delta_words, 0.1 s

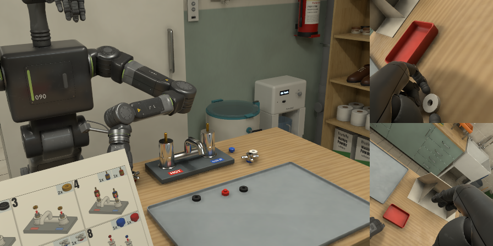R -282 62 1001, 0 100 0, 47 0 -88, 96, tips 15 -12 123, 21 106 124, 4 106 125, -13 107 122, -28 104 102. L -220 557 967, 0 100 -1, -4 1 100, 20, tips 17 -22 107, 18 -71 107, 6 -45 66, -10 -42 59, -22 -41 53. Camera 1402, -1 34 94, 100 4 0

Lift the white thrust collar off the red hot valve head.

R right 0 tipaway 0 L up 19 away 1 tipaway 0 open 1t501500500i499500500m500501508r500502507l501502506
